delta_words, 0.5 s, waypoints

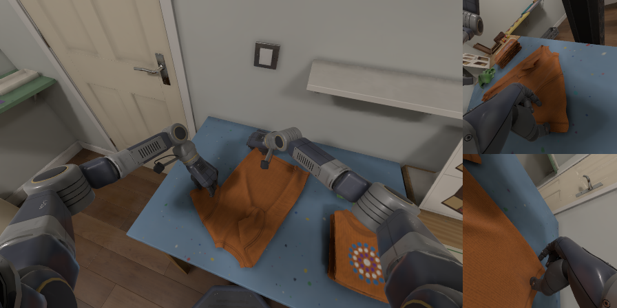R 113 644 561, 18 93 33, -83 -4 56, 24, tips 14 20 124, 15 73 125, 6 43 74, -10 40 66, -21 39 59. L -95 643 364, 0 100 0, -82 0 57, 24, tips 15 -20 124, 15 -74 126, 6 -44 74, -10 -40 66, -21 -39 60. Base. Camera 1459, 0 77 64, 100 0 0

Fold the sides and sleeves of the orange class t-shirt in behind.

R right 1 down 3 tipaway 0 close 12t502508500i500490500m500500500r500500500l500500500 L down 2 away 1 tipaway 0 close 12t500492500i500510500m500500500r500500500l500500500
